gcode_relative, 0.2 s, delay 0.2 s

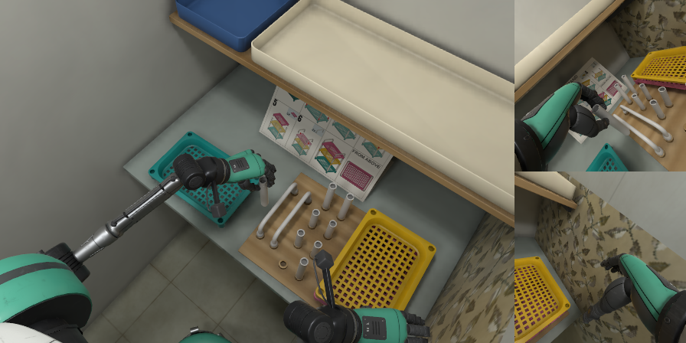R 419 -169 323, 30 -19 -94, 56 -76 33, 96, tips 15 -12 123, 21 106 124, 4 106 125, -13 107 122, -28 104 102. L 511 232 239, 30 -14 -94, -87 37 -34, 14, tips 15 -31 124, 23 -60 125, 6 -59 125, -10 -43 56, -22 -42 51. Camera 170 -72 1094, 36 34 -87, 68 -73 0

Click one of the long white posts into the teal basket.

T2 G91 G1 X24.9 Y32.0 Z-16.7 A-0.4 B-0.5 C2.3 S0.0
